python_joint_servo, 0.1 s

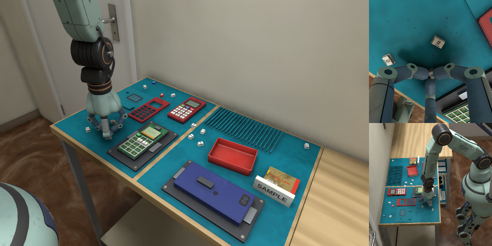R joints -16 37 127 -8 11 95, 356 111 4, 0 0 -100, 31 -95 0, 10, tips 0 -12 133, 11 7 133, -12 7 133. Torso joints 310. Base. Camera 34 -376 471, 66 44 -61, 58 -81 4
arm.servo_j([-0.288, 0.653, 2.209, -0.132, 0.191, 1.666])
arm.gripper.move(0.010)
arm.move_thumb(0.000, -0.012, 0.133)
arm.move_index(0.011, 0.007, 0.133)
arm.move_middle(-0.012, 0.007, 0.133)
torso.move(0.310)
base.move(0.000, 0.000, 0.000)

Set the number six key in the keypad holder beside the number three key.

arm.gripper.move(0.000)
arm.move_thumb(0.000, -0.011, 0.132)
arm.move_index(0.009, 0.005, 0.131)
arm.move_middle(-0.009, 0.006, 0.131)
